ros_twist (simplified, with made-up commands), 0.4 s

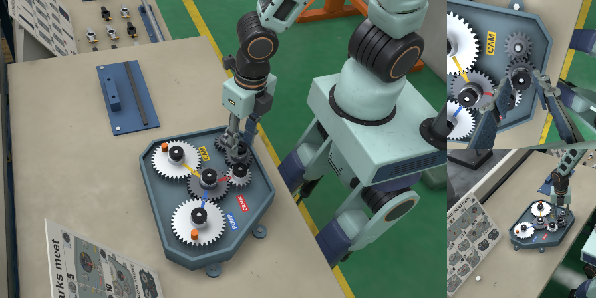R 298 -32 101, 0 -1 -100, -91 -42 0, 40. Base. Camera 605 551 828, -27 -60 -75, -94 34 7

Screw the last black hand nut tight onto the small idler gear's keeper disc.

twist: {linear: {x: 0.000, y: 0.000, z: 0.000}, angular: {x: 0.00, y: 0.00, z: 0.00}}
gripper: {position: 0.018}
cmd_vel: {linear: {x: 0.000, y: 0.000}, angular: {z: 0.000}}
